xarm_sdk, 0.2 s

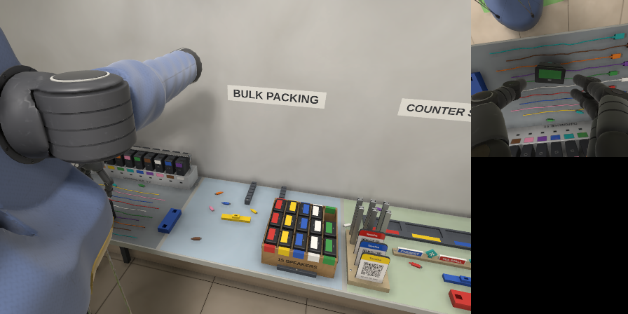R 624 119 159, 0 1 -100, 41 91 1, 85, tips 0 -55 176, 15 53 178, -15 53 178. Base. Camera -378 -493 923, 86 4 -51, 3 -100 -1
arm.set_servo_cartesian([623.6, 119.2, 159.4, 179.5, -0.4, 155.8])
arm.set_gripper_position(477)
arm.move_thumb(0.0, -54.8, 176.5)
arm.move_index(15.2, 53.2, 178.0)
arm.move_middle(-15.2, 53.0, 178.2)
base.move(0.0, 0.0, 0.0)

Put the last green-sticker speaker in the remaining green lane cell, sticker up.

arm.set_servo_cartesian([622.8, 119.6, 129.3, 179.5, -0.4, 155.8])
arm.set_gripper_position(479)
arm.move_thumb(0.0, -55.1, 176.5)
arm.move_middle(-15.2, 52.9, 178.2)
